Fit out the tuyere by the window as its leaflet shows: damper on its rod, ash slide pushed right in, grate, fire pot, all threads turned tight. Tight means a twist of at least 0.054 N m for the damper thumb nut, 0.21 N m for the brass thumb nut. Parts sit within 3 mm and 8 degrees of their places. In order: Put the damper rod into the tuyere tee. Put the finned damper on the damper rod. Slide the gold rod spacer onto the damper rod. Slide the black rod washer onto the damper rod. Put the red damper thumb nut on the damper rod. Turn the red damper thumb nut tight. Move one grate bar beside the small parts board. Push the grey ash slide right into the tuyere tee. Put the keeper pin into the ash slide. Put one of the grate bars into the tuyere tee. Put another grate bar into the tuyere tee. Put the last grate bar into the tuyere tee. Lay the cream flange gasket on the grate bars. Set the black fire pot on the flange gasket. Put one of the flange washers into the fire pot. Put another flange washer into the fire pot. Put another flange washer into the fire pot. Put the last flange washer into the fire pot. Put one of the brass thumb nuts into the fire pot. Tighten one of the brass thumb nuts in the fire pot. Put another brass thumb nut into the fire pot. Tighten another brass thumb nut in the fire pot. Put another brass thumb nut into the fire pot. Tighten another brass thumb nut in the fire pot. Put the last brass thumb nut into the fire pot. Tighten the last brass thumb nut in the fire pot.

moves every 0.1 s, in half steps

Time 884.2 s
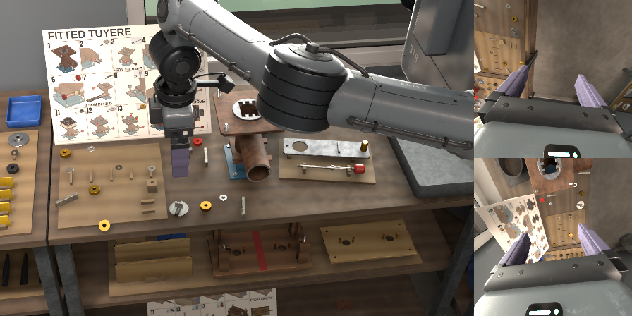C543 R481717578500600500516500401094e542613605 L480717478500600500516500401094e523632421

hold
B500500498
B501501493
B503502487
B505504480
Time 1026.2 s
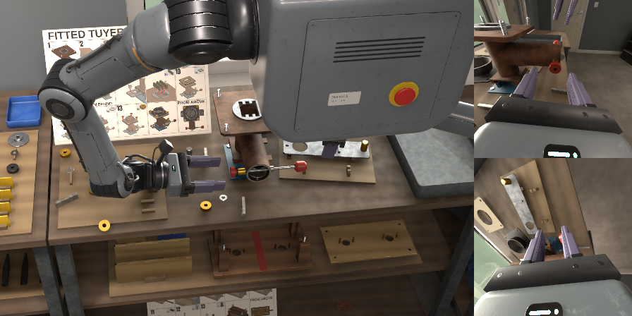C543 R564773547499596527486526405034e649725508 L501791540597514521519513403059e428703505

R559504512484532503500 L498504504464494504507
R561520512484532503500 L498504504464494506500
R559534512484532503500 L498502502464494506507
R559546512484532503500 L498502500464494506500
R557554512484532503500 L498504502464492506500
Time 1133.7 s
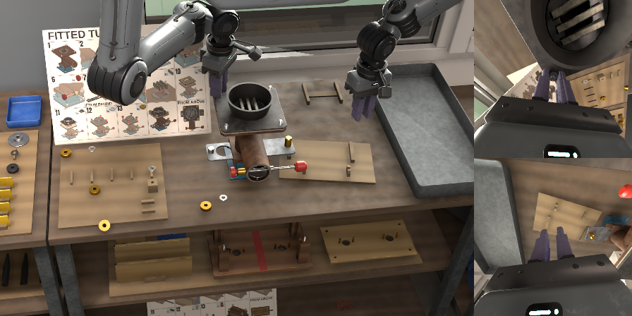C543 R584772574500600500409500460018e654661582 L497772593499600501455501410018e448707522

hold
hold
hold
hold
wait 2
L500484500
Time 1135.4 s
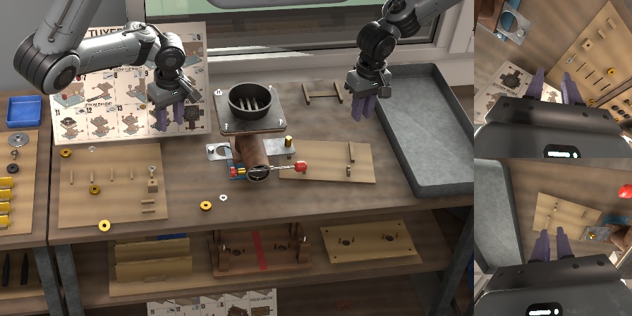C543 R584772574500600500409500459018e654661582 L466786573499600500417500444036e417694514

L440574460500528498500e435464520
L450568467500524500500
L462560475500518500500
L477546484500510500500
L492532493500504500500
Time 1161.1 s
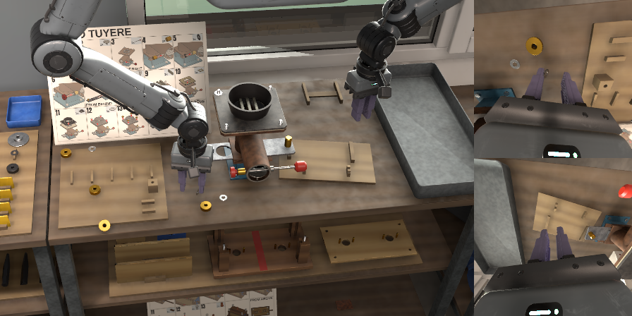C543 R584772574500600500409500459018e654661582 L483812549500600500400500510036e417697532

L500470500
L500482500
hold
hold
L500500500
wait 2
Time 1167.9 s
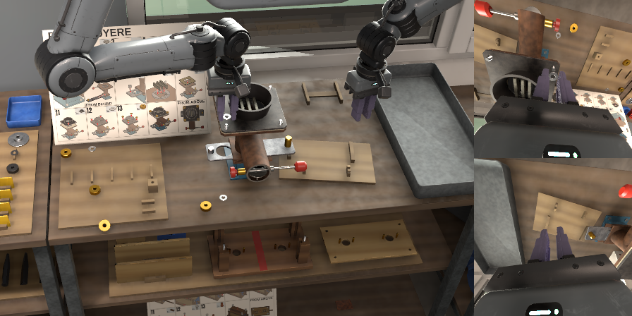C543 R584772574500600500409500459018e654661582 L502765562499600499401499485019e424699518

hold
hold
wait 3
L502510496
L502520494
L500520494
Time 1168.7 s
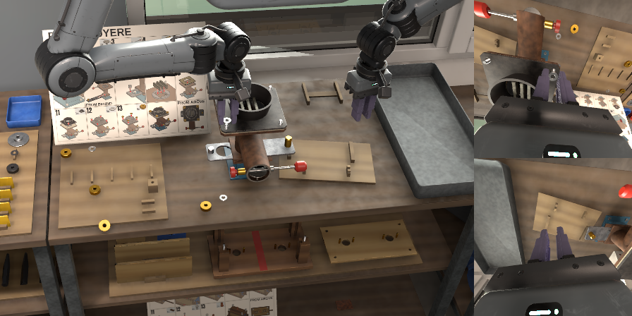C543 R584772574500600500409500460018e654661582 L502767561499600499401499485019e424699518

L500516496
L500510500500500498500
L500506502
L500504498
L500504498
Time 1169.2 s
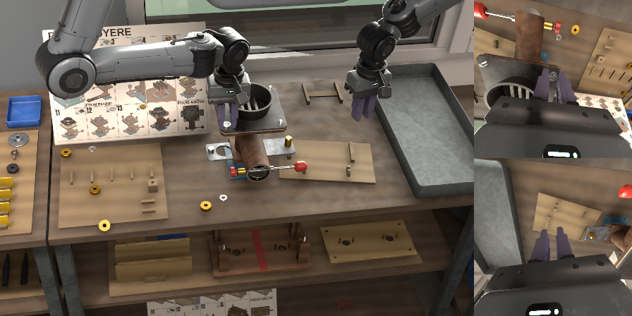C543 R584772574500600500409500460018e654661582 L502770561500600499401500485019e425699517

L500506500
L500506500
L500508500
L500510500
hold
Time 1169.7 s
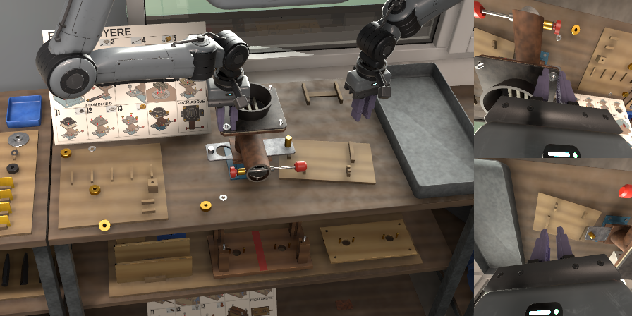C543 R584772574500600500409500459018e654661582 L502772560500600499401500485019e425699517

hold
hold
L500500500500500500510
L500500500500500500508
hold
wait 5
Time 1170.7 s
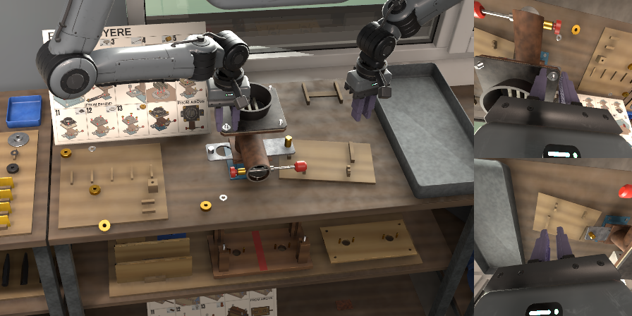C543 R584772574500600500409500459018e654661582 L502772560500600499401500485027e425699517

L500486500
L496472502
L476482506500504500500
L455498511500508500500
L447508513500510500500
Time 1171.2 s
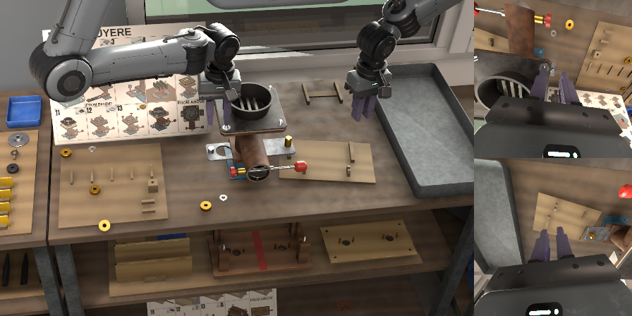C543 R584772574500600500409500459018e654661582 L496769562500600499401500489027e424697512

L445516514500510500503
L433524520500510500500
L418530523500512502505
L408534524502516502500
L404536526502516500500
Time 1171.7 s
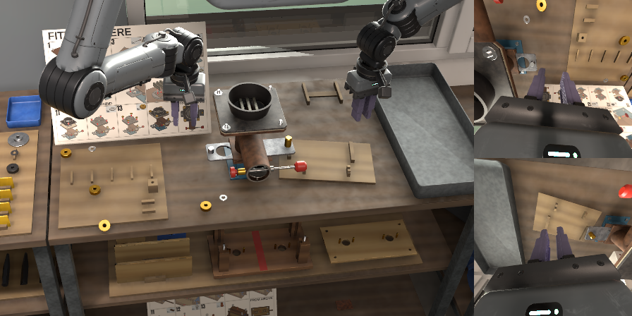C543 R584772574500600500409500460018e654661582 L474777569500600500400500502032e433692495

L402536526500516500500
L404536526500516502503
L402538526502516502500e517516519
L400538526502516500500e502518530
L402536524500514500500
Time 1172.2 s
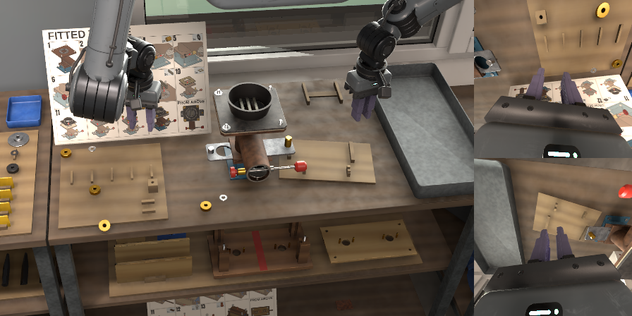C543 R584772574500600500409500459018e654661582 L450786575500600500401500516035e444696495

L406536526500514502500
L408538524500516502500
L410536522500514500500
L420532521500512500500
L433530518500512500500
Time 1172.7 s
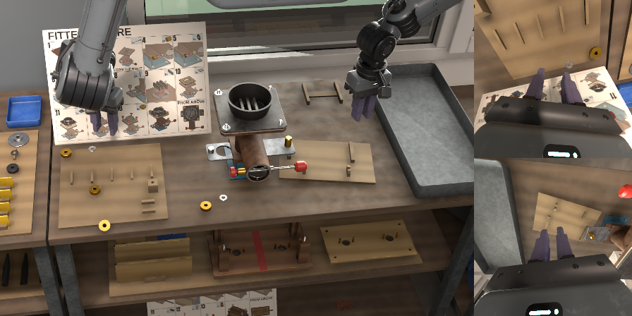C543 R584772574500600500409500459018e653661582 L426797582500600500404500529035e435700507

L439532516500510500500
L445534514500510500500
L463532510
L484526503
L498514500
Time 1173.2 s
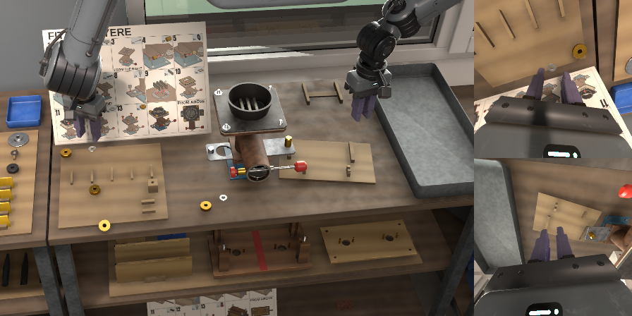C543 R584772574500600500409500460018e653661582 L414806585500600499407501536035e428700516

L500504500
hold
hold
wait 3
L502510500500500500493
L502522498
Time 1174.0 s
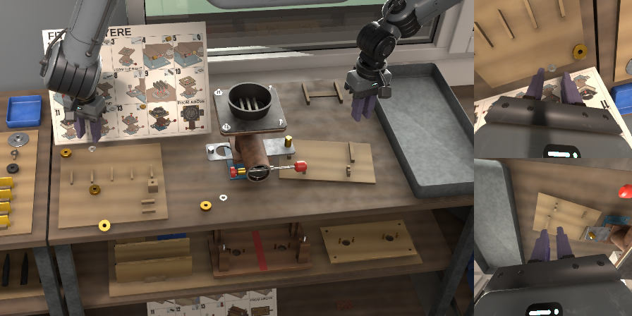C543 R584772574500600500409500459018e653661582 L414807585500600499407500536035e428700517

L504532500502502500500
L502536500
L502530500
L502520500
L502514498
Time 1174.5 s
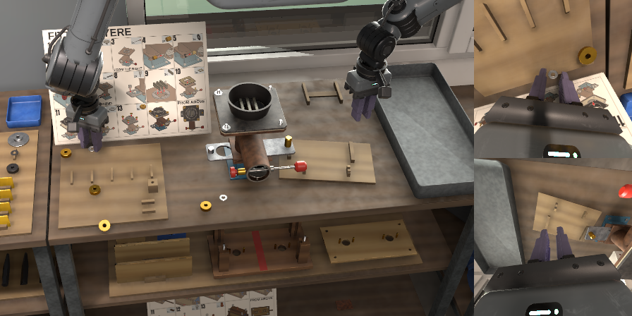C543 R584772574500600500409500459018e653661582 L414815585500600500407500536028e428701521

L500512500
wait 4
L500502500
L500502500500500500493
hold
hold
hold
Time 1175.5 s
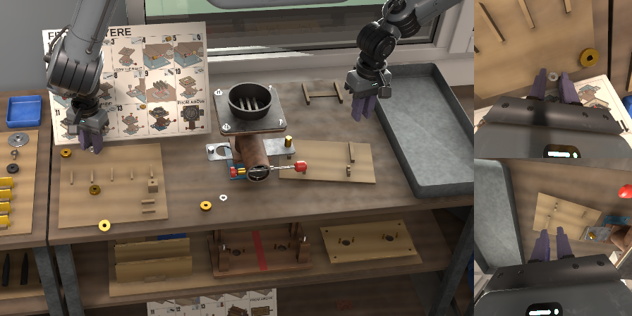C543 R584772574500600500409500459018e653661582 L414816585500600500407500536028e428701522

hold
L500502500500500500495
hold
L502502500500500500496
hold
hold
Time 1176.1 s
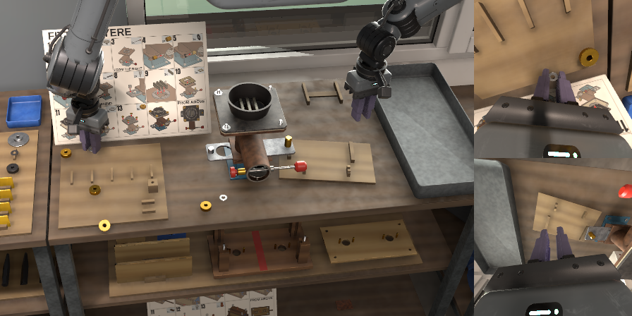C543 R584772574500600500409500459018e653661582 L414816585500600500407500536018e428701522

L500488500500500500504
L504472500
L512464507500496500500
L525462514500492500500
L539464523500490500500
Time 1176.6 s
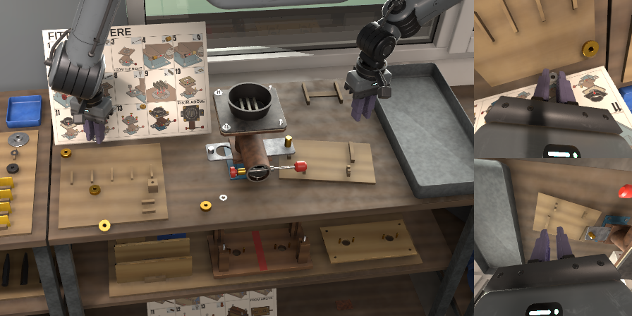C543 R584772574500600500409500460018e653661582 L418808587500600500405500532018e430701518

L544466525500488500500
L554462530500484500500
L566454536500482500500
L575452543500480500500
L579450545500478500500
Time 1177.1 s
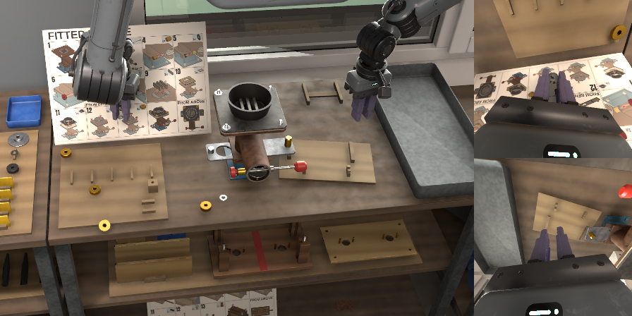C543 R584772574500600500409500460018e653661582 L434797595500600500402500518018e440704517

L579452543500478500500
L579452541500478500500
L582452537500478500500
L586454534500478500500
L590456528500476500500
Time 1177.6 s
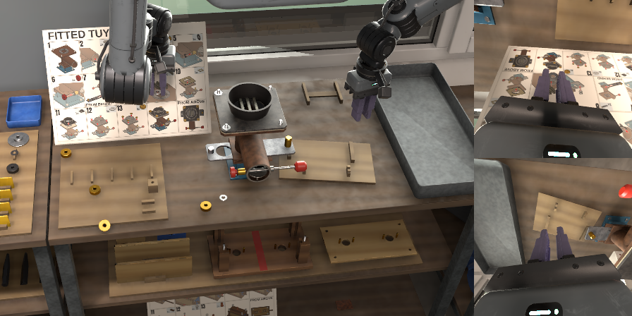C543 R584772574500600500409500459018e653661582 L460782607499600500400499494018e452707520

L591458522500476500500
L593460514500476500500
L594462508500476500500
L594464502500476498500
L597468494500476498500
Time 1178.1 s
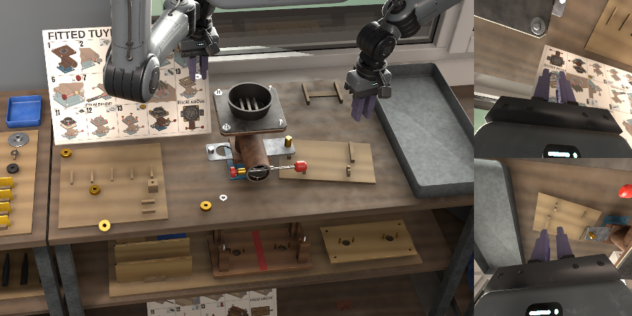C543 R584772574500600500409500459018e653661582 L483772609499600500404499473018e455708524

L599470488500476500500
L597472484500476500500
L597474480500476498500
L598476476498476498500
L590480478498478500500
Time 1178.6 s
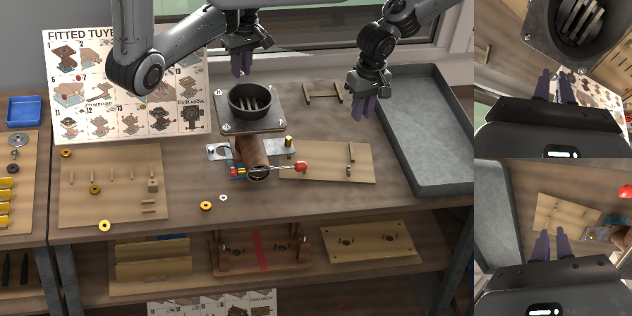C543 R584772574500600500409500459018e653661582 L513764603499600500414500449018e455708532

L581484481500480500500
L573490483500482500500
L565498484500484498500
L541510491500490498500
L514518497
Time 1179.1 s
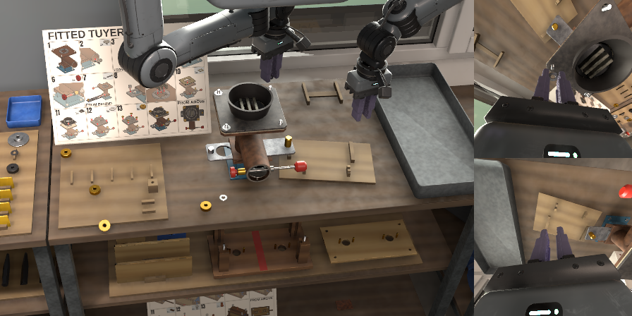C543 R584772574500600500409500459018e653661582 L529764599499600500422500438018e461709540

L504514500
L502504500500500500500
L500500500
L498500500
hold
hold
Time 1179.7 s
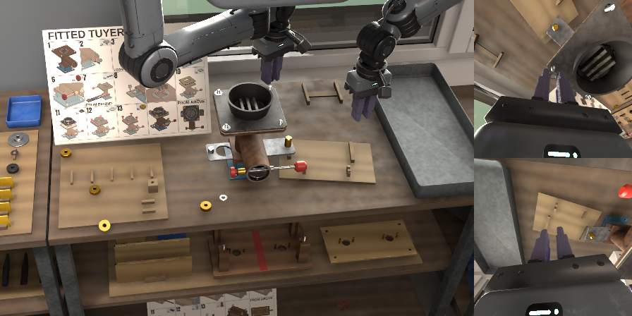C543 R584772574500600500409500459018e653661582 L529765599500600500422500438018e461709540

hold
L502510496
L502520494
L502520496
L500516498
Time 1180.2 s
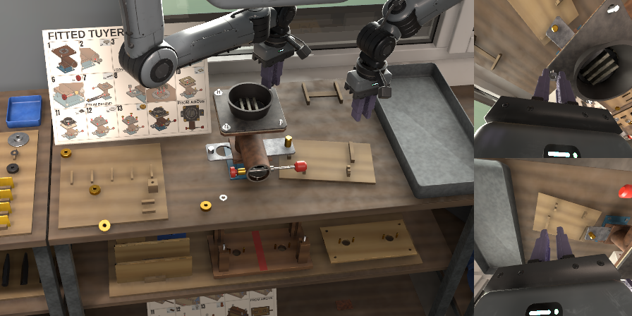C543 R584772574500600500409500460018e653661582 L529768598499600500422499438018e461709539

L500510500
L500506502
L500504500
L502504498
L500506498
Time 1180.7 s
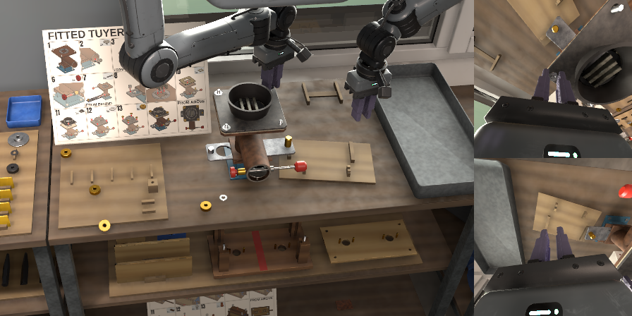C543 R584772574500600500409500459018e653661582 L530770598500600500422500438018e461709539

L500506500
L500508500
L500510500
hold
hold
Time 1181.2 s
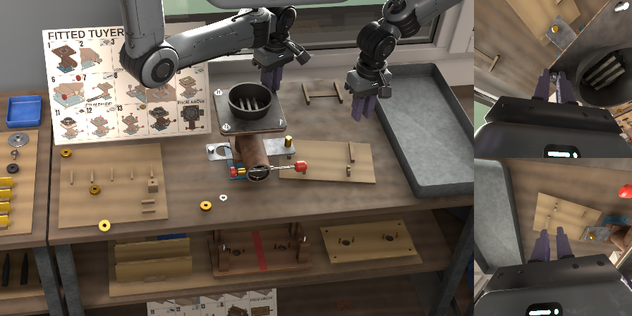C543 R584772574500600500409500459018e653661582 L530772598500600500422500438018e462709539

hold
L500500500500500500510
L500500500500500500508
hold
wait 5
L500486500
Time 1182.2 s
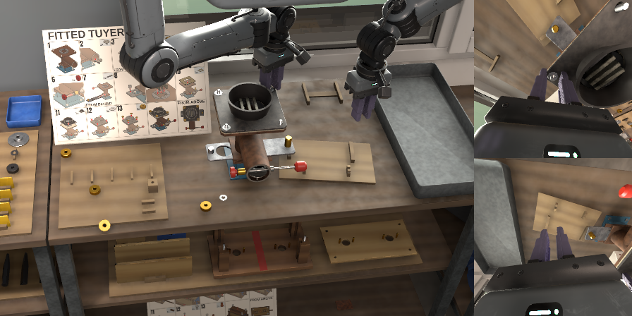C543 R584772574500600500409500459018e653661582 L530772598500600500422500438026e462709539

L500470500
L500456500500504500500
L500446500502508498505
L500434502504512498500
L500422500504518498509
